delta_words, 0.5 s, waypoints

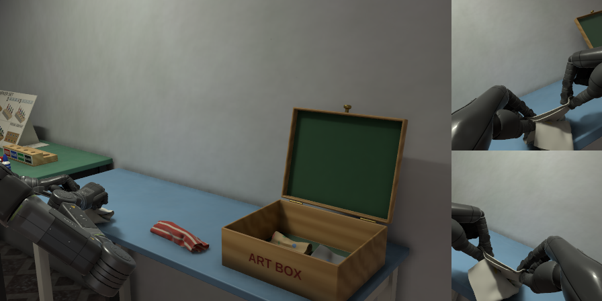R -424 538 1429, 0 73 68, 45 -61 65, 0, tips 13 40 125, 24 50 126, 2 50 126, -10 43 56, -22 42 51. L -497 542 1490, 66 74 13, -56 60 -57, 0, tips 16 -41 126, 26 -53 127, 2 -47 124, -10 -43 56, -22 -41 51. Base. Camera 615, 0 25 97, 100 1 0

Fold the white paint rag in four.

R right 9 up 26 away 10 tipnear 10 tipleft 8t504525489i496487494m503488493r500500500l500500500 L right 9 up 26 away 11 tipnear 10 tipleft 8t501473489i494515494m502508495r499500500l501501501
